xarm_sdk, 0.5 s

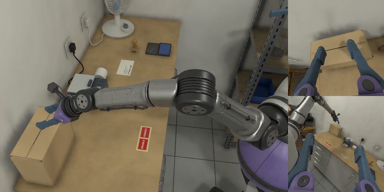R 282 -114 428, 18 98 -7, 98 -18 4, 100. L 504 787 261, 58 58 -57, 71 -71 1, 54. Camera -149 852 965, 56 -40 -72, -58 -81 1
right.set_servo_cartesian([282.1, -114.2, 428.3, 150.0, -85.4, 109.5])
right.set_gripper_position(850)
left.set_servo_cartesian([503.9, 786.5, 261.2, 179.4, -55.0, 45.6])
left.set_gripper_position(460)

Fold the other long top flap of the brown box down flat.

right.set_servo_cartesian([282.0, -114.2, 428.3, 150.2, -85.4, 109.2])
left.set_servo_cartesian([465.4, 749.6, 295.9, 180.1, -54.9, 45.0])
left.set_gripper_position(678)
